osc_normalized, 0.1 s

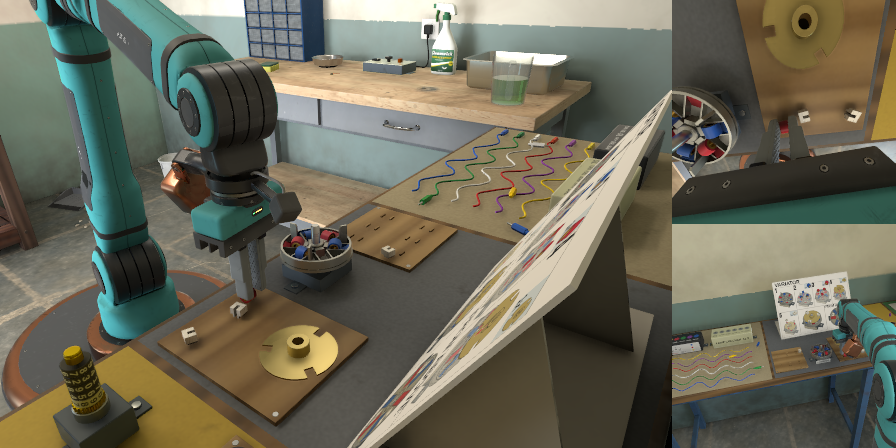R 635 -191 33, 0 0 -100, 0 -100 0, 13. Camera 1003 -559 371, -49 75 -45, 85 53 -3

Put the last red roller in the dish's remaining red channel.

[0.002, -0.001, 0.017, 0.000, 0.000, 0.000, 0.83]
